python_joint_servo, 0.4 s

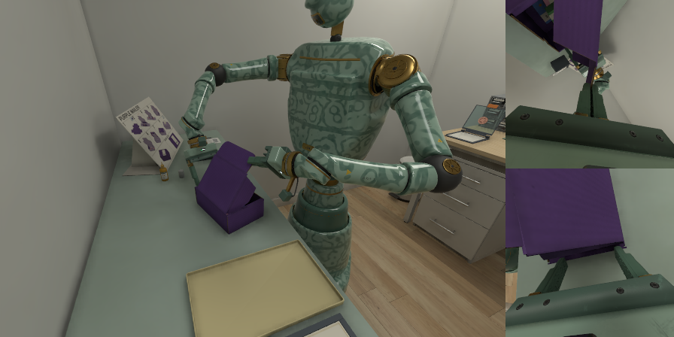R joints 95 30 -118 77 135 -54 -46, 541 -122 880, -1 42 -91, 100 3 0, 85. L joints 38 44 -44 106 122 -44 84, 483 71 1005, 25 -94 -22, 69 2 72, 2. Torso joints 343. Base. Camera 863 581 1314, -53 -71 -46, -80 60 -1
right.servo_j([1.662, 0.520, -2.055, 1.343, 2.349, -0.951, -0.797])
right.gripper.move(0.085)
left.servo_j([0.662, 0.773, -0.768, 1.855, 2.133, -0.767, 1.474])
left.gripper.move(0.002)
torso.move(0.343)
base.move(0.000, 0.000, 0.000)

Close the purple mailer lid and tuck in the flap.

right.servo_j([1.658, 0.517, -2.058, 1.342, 2.342, -0.944, -0.796])
left.servo_j([0.373, 0.628, -0.533, 1.853, 2.137, -0.784, 0.737])
left.gripper.move(0.000)
